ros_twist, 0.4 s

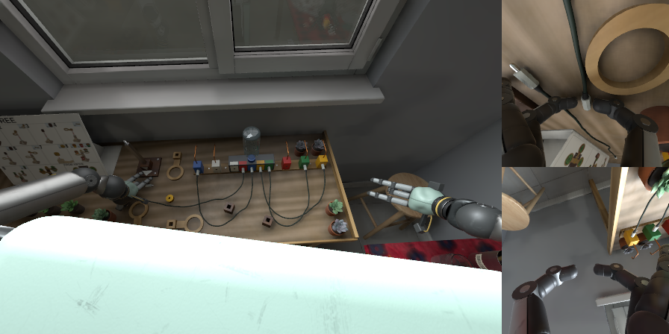R 429 -462 937, 62 12 -77, -3 99 13, 21, tips 0 -20 129, 23 102 129, 0 19 130, -23 103 129. L 348 550 762, 18 30 -94, -95 31 -8, 20, tips 0 19 128, 23 -103 129, 0 -18 131, -23 -103 129. Base. Camera 117 7 1556, 48 6 -87, 12 -99 0

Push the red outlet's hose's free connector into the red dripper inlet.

right_twist: {linear: {x: 0.000, y: 0.000, z: 0.000}, angular: {x: 0.00, y: 0.00, z: 0.00}}
right_gripper: {position: 0.021}
right_thumb: {thumb_x: 0.000, thumb_y: 0.000, thumb_z: 0.000}
right_index: {index_x: 0.000, index_y: 0.000, index_z: 0.000}
right_middle: {middle_x: 0.000, middle_y: 0.000, middle_z: 0.000}
right_ring: {ring_x: 0.000, ring_y: 0.000, ring_z: 0.000}
left_twist: {linear: {x: 0.000, y: 0.000, z: 0.000}, angular: {x: 0.00, y: 0.00, z: 0.00}}
left_gripper: {position: 0.009}
left_thumb: {thumb_x: 0.000, thumb_y: -0.010, thumb_z: -0.002}
left_index: {index_x: 0.000, index_y: 0.000, index_z: 0.000}
left_middle: {middle_x: 0.000, middle_y: 0.016, middle_z: 0.000}
left_ring: {ring_x: 0.000, ring_y: 0.000, ring_z: 0.000}
cmd_vel: {linear: {x: 0.000, y: 0.000}, angular: {z: 0.000}}
